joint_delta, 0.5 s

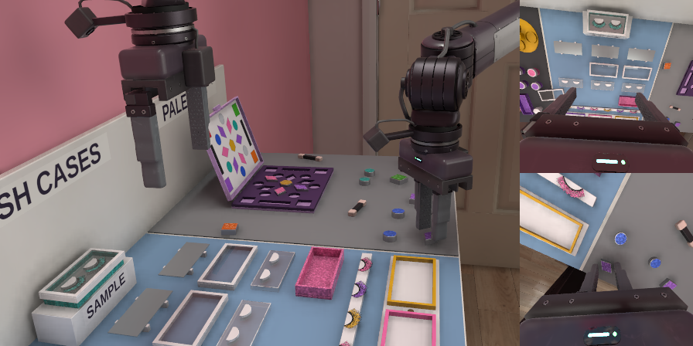R joints -14 24 -48 108 -28 -80 46, 205 -44 25, 0 0 -100, 56 -83 0, 29. L joints 93 43 -112 99 -70 -1 146, 469 202 208, 0 0 -100, 0 -100 0, 110. Torso joints 886. Base. Camera 212 715 391, 29 -89 -35, -96 -29 -7

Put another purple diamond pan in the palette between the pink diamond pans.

R516504489484475513534484 L499500500500501500500500 B500500500
